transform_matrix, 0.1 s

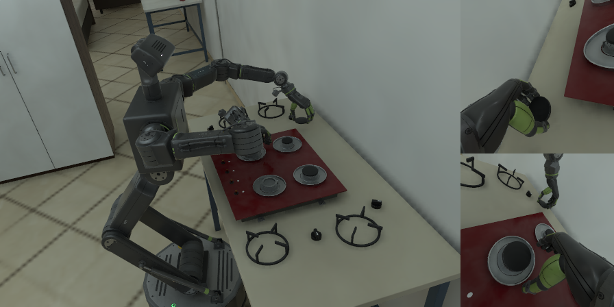R 376 82 110, 0 0 -100, 74 67 0, 88, tips 15 -4 124, 21 98 125, 4 99 125, -13 98 122, -27 96 106. L 608 353 59, 1 0 -100, -86 52 -1, 55, tips 15 -12 125, 21 -82 125, 4 -82 125, -13 -76 122, -28 -77 109. Base. Camera 374 -1249 983, -7 83 -56, 99 0 -11
right matrix: -0.675 0.738 0.002 0.376 0.738 0.675 0.002 0.082 0.000 0.003 -1.000 0.110; gripper: 0.088; thumb: 0.015 -0.004 0.124; index: 0.021 0.098 0.125; middle: 0.004 0.099 0.125; ring: -0.013 0.098 0.122; little: -0.027 0.096 0.106
left matrix: -0.516 -0.857 0.007 0.608 -0.857 0.516 -0.005 0.353 0.000 -0.008 -1.000 0.059; gripper: 0.055; thumb: 0.015 -0.012 0.125; index: 0.021 -0.082 0.125; middle: 0.004 -0.082 0.125; ring: -0.013 -0.076 0.122; little: -0.028 -0.077 0.109
base: 0.000 0.000 0.000

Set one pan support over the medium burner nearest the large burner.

right matrix: -0.558 0.830 0.001 0.409 0.830 0.558 0.001 0.035 0.000 0.001 -1.000 0.116; index: 0.021 0.099 0.125; little: -0.028 0.099 0.105
left matrix: -0.516 -0.856 0.005 0.588 -0.856 0.516 -0.006 0.305 0.003 -0.008 -1.000 0.085; gripper: 0.040; thumb: 0.016 -0.030 0.122; index: 0.020 -0.072 0.124; middle: 0.004 -0.075 0.124
